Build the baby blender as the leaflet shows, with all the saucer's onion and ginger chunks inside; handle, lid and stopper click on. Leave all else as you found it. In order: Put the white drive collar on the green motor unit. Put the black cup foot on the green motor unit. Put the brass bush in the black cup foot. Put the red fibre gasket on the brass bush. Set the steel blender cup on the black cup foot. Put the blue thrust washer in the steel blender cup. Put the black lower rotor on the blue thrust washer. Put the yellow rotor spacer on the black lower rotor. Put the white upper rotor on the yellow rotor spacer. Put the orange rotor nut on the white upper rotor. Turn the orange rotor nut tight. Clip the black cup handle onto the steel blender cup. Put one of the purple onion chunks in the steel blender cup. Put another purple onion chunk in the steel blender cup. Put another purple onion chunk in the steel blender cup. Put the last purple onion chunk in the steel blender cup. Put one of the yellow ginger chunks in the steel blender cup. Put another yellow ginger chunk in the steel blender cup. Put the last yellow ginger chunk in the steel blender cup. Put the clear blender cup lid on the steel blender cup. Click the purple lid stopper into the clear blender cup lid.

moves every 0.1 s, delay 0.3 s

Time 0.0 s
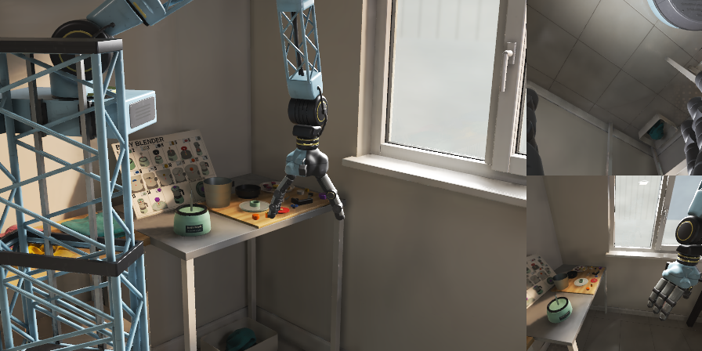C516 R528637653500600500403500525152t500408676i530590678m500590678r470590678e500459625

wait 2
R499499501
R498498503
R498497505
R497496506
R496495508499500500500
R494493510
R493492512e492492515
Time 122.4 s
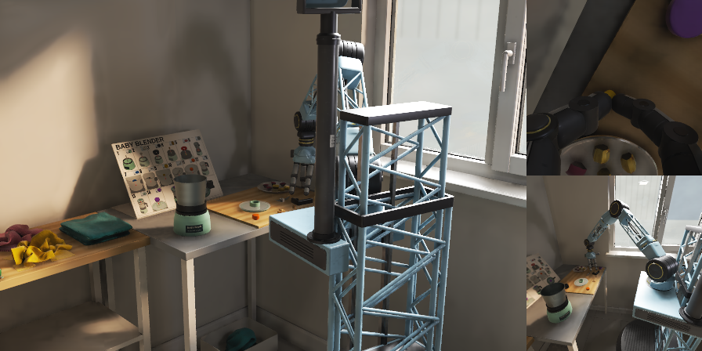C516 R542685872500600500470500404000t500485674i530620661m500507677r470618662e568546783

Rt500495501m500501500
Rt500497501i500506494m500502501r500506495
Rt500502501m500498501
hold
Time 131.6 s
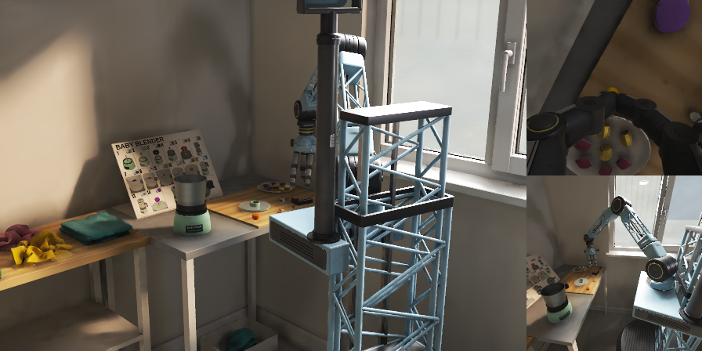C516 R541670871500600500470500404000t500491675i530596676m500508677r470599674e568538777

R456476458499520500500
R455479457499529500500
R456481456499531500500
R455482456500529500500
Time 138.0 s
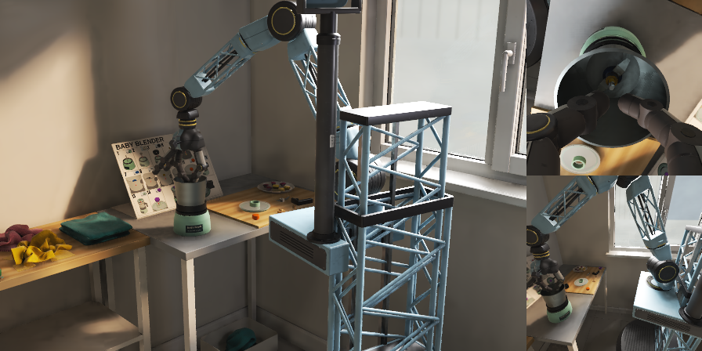C516 R434639766500600500413500549008t500483676i530625657m500514678r470624657e522512718

R524500523
R535511532500499500500
R542518539500498500500
R546522542
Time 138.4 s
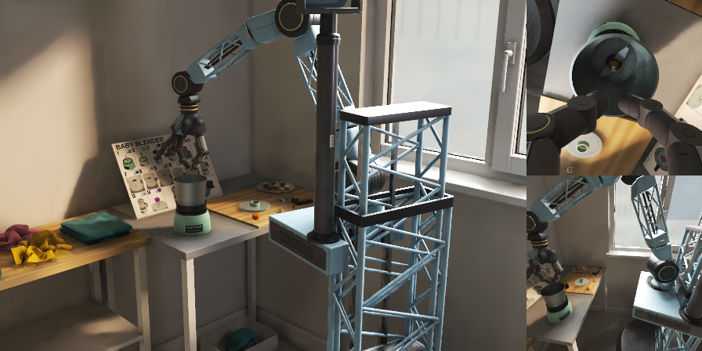C516 R437633770500600500413500549008t500483676i530625657m500514678r470624657e527510718

R546524543500498500500e505503515
R545525542
R545526541500499499500
R546526542500499499500
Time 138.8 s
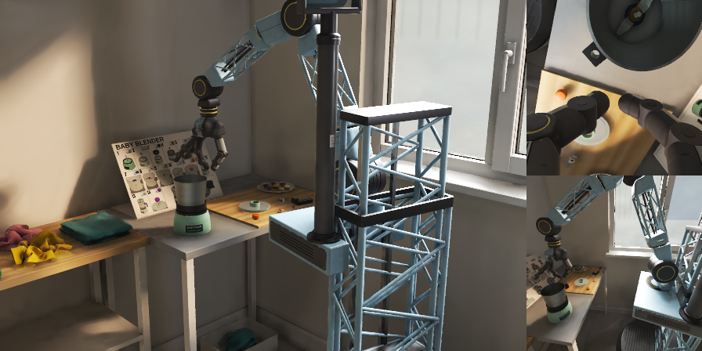C516 R455641786500600500412500547008t500483676i530625657m500514678r470624657e531511724

R545526542
R544527542501499500500
R544527541501498500500
R545527541
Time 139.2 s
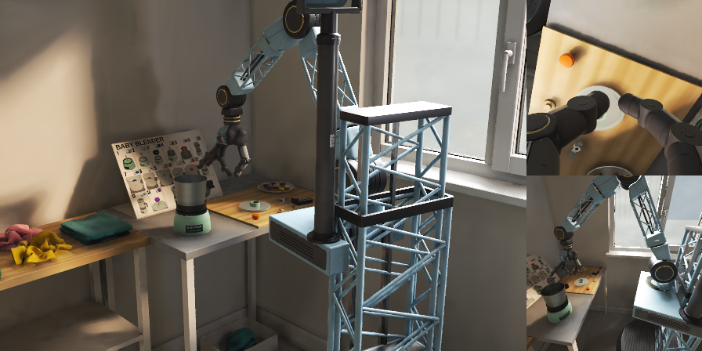C516 R477653806500600499411500545008t500483676i530625657m500514678r470624657e533514734

R545527541501498500500
R544528541
R543527540501499500500
R539526536
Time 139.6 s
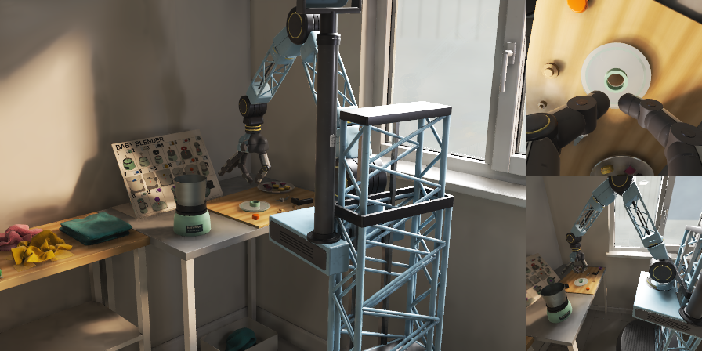C516 R493664822500600499410500543008t500483676i530625657m500514678r470624657e536520747

R533523531
R522518521
R512512512
R505505504
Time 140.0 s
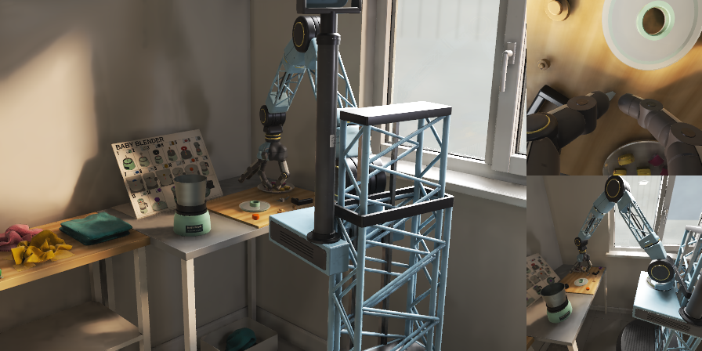C516 R511675838500600500409500542008t500483676i530625657m500514678r470624657e541527761

hold
hold
hold
R500506500
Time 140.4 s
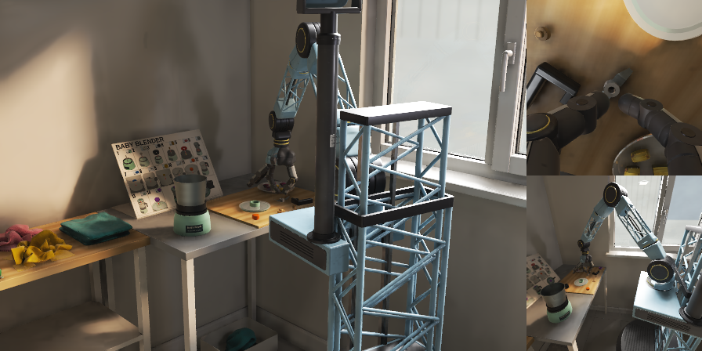C516 R516680843500600500409500542008t500483676i530625657m500514678r470624657e542530764

R500511499
R500513499
R500510499
R500506500
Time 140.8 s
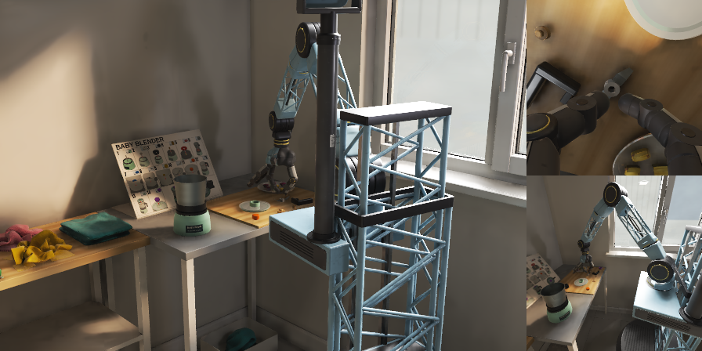C516 R516681843500600500409500542008t500483676i530625657m500514678r470624657e542531765

hold
hold
Rt500502500m500499500
Rt500505500m500495500
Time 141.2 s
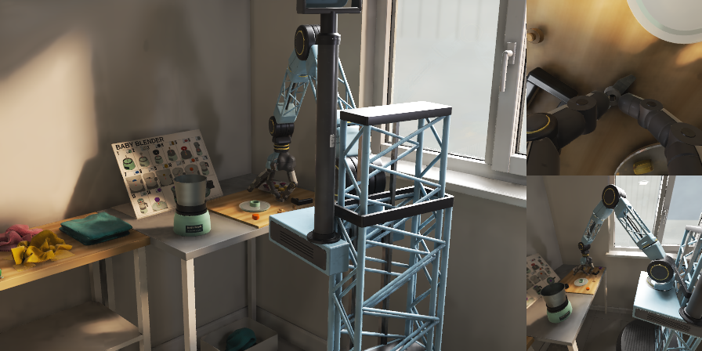C516 R516685843500600500409500542008t500483676i530625657m500514678r470624657e541532767

hold
Rt500505500m500495500
Rt500505500m500495500
Rt500504498i500499501m500493497
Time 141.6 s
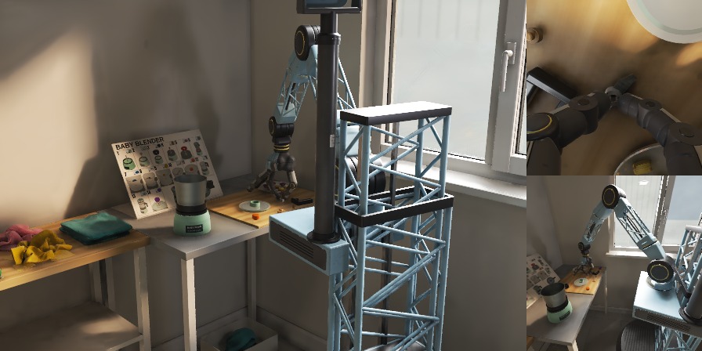C516 R515685843500600500409500542001t500486676i530625657m500511678r470624657e541532767

Rt500513494i500495505m500480490r500497503
Rt500521489i500493506m500468481r500493506
Rt500523488i500493506m500465479r500491508
Ri500492506r500492506
